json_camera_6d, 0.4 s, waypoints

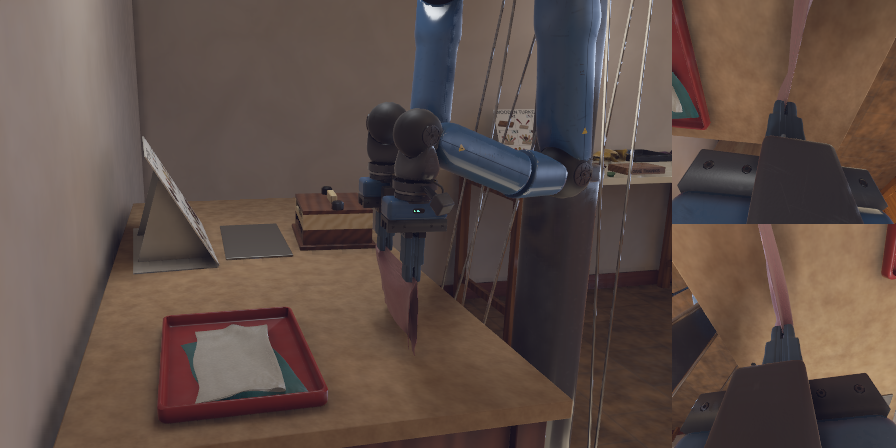R 91 36 1203, -1 97 24, -99 3 -16, 2. L 121 78 1031, -2 97 24, 99 -2 17, 2. Base. Camera 460, 1 -97 -24
{"right": {"position": [0.091, 0.036, 1.203], "rotation": [0.165, 0.236, -0.958, -0.986, 0.027, -0.164], "gripper": 0.002}, "left": {"position": [0.121, 0.078, 1.031], "rotation": [-0.166, -0.239, 0.957, 0.986, -0.023, 0.165], "gripper": 0.002}, "base": [0.000, 0.000, 0.000]}

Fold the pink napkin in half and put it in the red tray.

{"right": {"position": [0.056, 0.021, 1.179], "rotation": [0.171, 0.239, -0.956, -0.980, -0.059, -0.190], "gripper": 0.000}, "left": {"position": [0.087, 0.064, 1.006], "rotation": [-0.175, -0.241, 0.955, 0.980, 0.051, 0.192], "gripper": 0.000}, "base": [0.000, 0.000, 0.000]}
